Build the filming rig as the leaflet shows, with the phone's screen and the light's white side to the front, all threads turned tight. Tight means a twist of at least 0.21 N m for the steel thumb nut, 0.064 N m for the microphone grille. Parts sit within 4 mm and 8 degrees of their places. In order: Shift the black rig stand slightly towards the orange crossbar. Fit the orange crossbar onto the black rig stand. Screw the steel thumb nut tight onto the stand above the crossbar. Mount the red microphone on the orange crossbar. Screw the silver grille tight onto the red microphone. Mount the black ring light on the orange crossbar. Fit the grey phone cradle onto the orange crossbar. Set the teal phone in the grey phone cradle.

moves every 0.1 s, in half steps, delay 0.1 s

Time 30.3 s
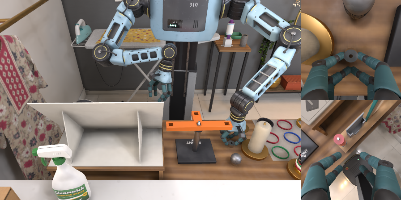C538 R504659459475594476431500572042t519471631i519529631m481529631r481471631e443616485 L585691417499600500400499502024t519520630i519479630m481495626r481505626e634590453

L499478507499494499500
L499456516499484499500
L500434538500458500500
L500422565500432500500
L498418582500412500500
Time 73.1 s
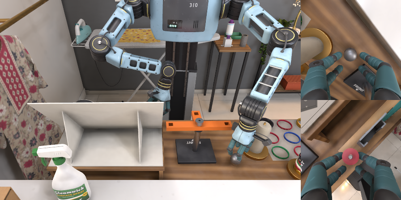C538 R502673445475594477432500573031t519476631i519523631m481519631r481480630e444602472 L582676388500600500428500431039t519528631i519472631m481473631r481527631e622589446

Rt500521492i500469486m500471486r500529486
Rt500526488i500462479m500466479r500534479
Rt500525489m500477486r500523486
Rt500525489i500462479
hold
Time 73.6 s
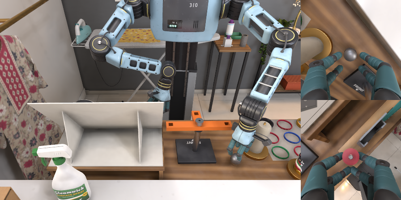C538 R502674445475594477432500573025t519479630i519520630m481505626r481495626e444602472 L582676388500600500427500431039t519528631i519472631m481473631r481527631e622589446

hold
R500480503
R501458501
R504432493
R510412480
R518398457
R530388435
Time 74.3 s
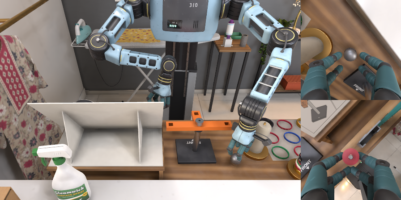C538 R503663443476594477432500573025t519479630i519520630m481505626r481495626e443597470 L582676388500600500428500431039t519528631i519472631m481473631r481527631e622589446

R537386418
R542386409
R545390403499502501500
R545394400e566424452
R545406397e573422456
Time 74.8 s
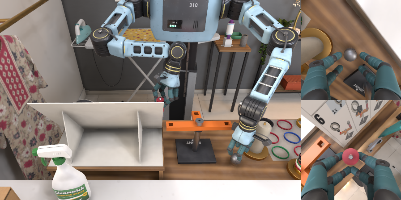C538 R511640426475594477432500573025t519479630i519520630m481505626r481495626e454586460 L582676388500600500428500431039t519528631i519472631m481473631r481527631e622589446

R545420397
R535460421
R522498449
R509516478 L497498503
hold
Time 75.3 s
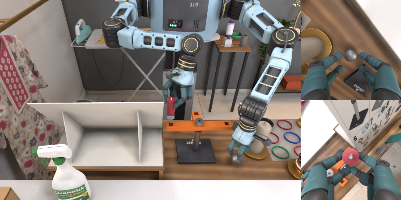C538 R519630409474594478432499574025t519479630i519520630m481505626r481495626e465579456 L582676388500600500427500431039t519528631i519472631m481473631r481527631e622589446

hold
hold
hold
hold
hold
hold
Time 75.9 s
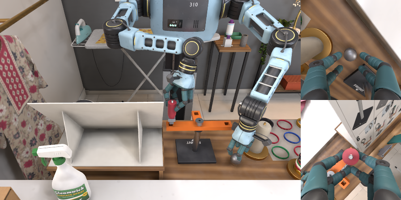C538 R519631408475594477432500574025t519479630i519520630m481505626r481495626e465579456 L582676388500600500428500431039t519528631i519472631m481473631r481527631e621589446

R497498503
R496498504
hold
hold
R497498503
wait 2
R499506501
R499514501
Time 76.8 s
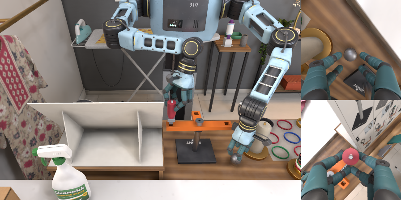C538 R519631408475594477432500574025t519479630i519520630m481505626r481495626e464579456 L582676388500600500428500431039t519528631i519472631m481473631r481527631e621589446

R499524501
R499530501
R499530501
R499526501
R500516503
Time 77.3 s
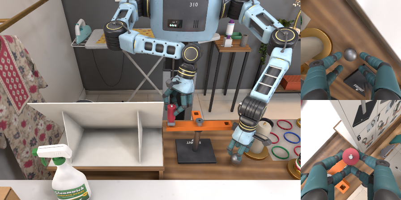C538 R519638408474594477432500574025t519479630i519520630m481505626r481495626e465582456 L582676388500600500428500431039t519528631i519472631m481473631r481527631e621589446

R499508504
hold
hold
hold
R499502501t500523491i500465481m500481488r500519489 L500512503
R499500501t500516495i500474489m500487493r500513493 L502528504500498500500
